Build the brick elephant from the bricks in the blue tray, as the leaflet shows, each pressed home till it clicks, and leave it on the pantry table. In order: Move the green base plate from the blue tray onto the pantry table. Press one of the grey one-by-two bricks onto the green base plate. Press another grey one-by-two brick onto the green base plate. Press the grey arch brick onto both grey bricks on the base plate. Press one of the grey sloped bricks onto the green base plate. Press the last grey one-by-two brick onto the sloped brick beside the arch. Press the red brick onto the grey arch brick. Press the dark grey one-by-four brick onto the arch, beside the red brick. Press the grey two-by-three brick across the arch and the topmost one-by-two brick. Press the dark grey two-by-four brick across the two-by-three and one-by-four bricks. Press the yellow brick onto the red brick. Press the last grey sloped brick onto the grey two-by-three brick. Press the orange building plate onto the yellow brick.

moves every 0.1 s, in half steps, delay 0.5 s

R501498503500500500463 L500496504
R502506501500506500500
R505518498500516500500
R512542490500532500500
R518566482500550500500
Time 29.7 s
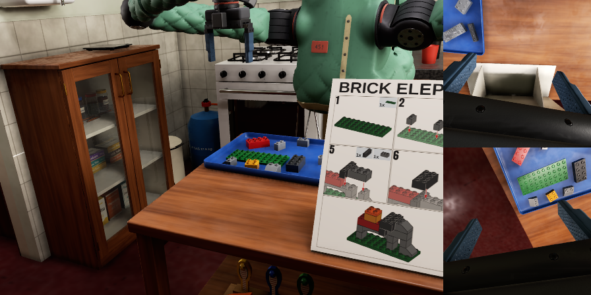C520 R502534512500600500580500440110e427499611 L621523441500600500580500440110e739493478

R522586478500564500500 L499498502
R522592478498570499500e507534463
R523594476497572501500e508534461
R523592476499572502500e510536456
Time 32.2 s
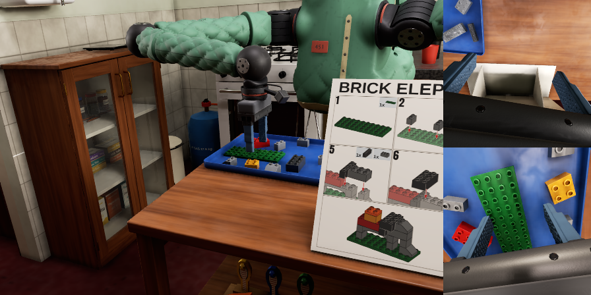C520 R517589497500600500452499412073e433521590 L621523441500600500580500440110e739493478

R501516503
R499522502e505512489
R499526502e504514491
R499522502e504514491
R501516503
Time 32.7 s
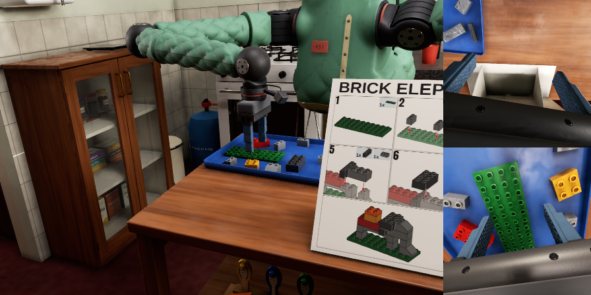C520 R517590498500600500452499412073e432522592 L621523441500600500580500440110e739493478

R501512503500500500478
hold
hold
hold
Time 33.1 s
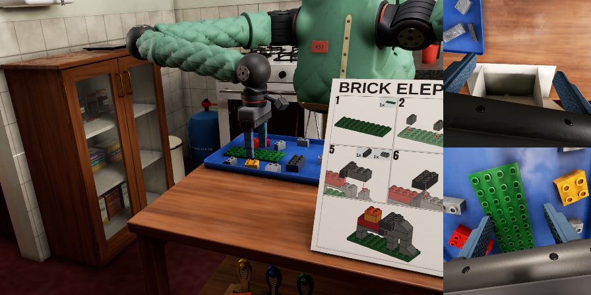C520 R517595498500600500452499412073e433523591 L621523441500600500580500440110e739493478

hold
hold
hold
R498512504
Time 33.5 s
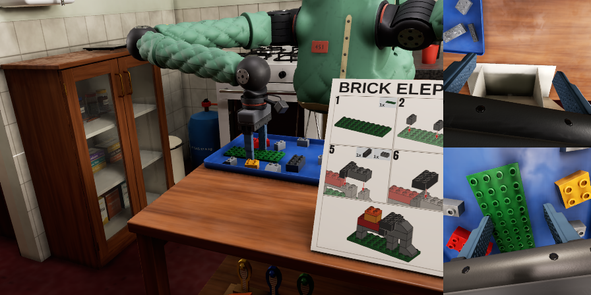C520 R517596498500600501452501412073e433524591 L621523441500600500580500440110e739493478

hold
hold
R498484504
R497460505497500501522
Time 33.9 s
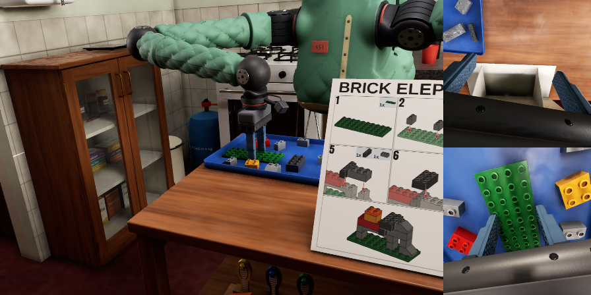C520 R517596498501600501452501412051e433524591 L621523441500600500580500440110e739493478

R493454510
R489466517
R488486519
R489496513
R494500508
hold
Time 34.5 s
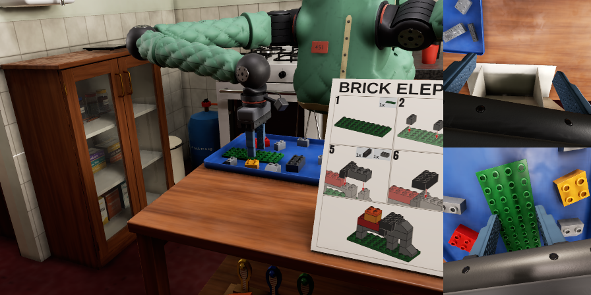C520 R516593499500600501452501412051e432523592 L621523441500600500580500440110e739493478

hold
hold
R499512502
R499528502
